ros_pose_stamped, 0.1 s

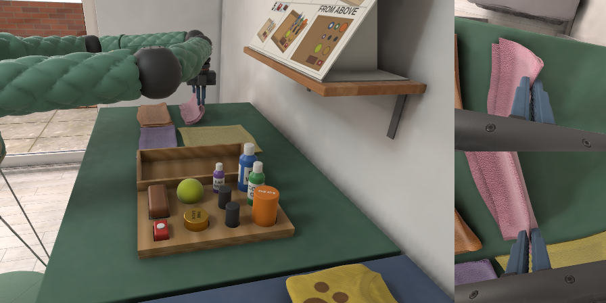R 806 299 83, 0 0 -100, 100 -5 0, 6. L 815 477 84, 0 -1 -100, 100 -5 0, 5. Base. Camera 587 -893 460, 24 86 -44, 97 -25 4
right_pose: {position: {x: 0.8055, y: 0.2986, z: 0.0831}, orientation: {x: 0.726, y: 0.688, z: -0.001, w: 0.001}}
right_gripper: {position: 0.0060}
left_pose: {position: {x: 0.8145, y: 0.4769, z: 0.0837}, orientation: {x: 0.726, y: 0.688, z: -0.002, w: 0.002}}
left_gripper: {position: 0.0048}
base: {forward: 0.0000, left: 0.0000, turn_left: 0.000}

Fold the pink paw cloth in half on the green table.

right_pose: {position: {x: 0.8206, y: 0.2986, z: 0.0725}, orientation: {x: 0.726, y: 0.688, z: 0.000, w: 0.002}}
right_gripper: {position: 0.0070}
left_pose: {position: {x: 0.8298, y: 0.4772, z: 0.0729}, orientation: {x: 0.726, y: 0.688, z: 0.000, w: 0.002}}
left_gripper: {position: 0.0000}
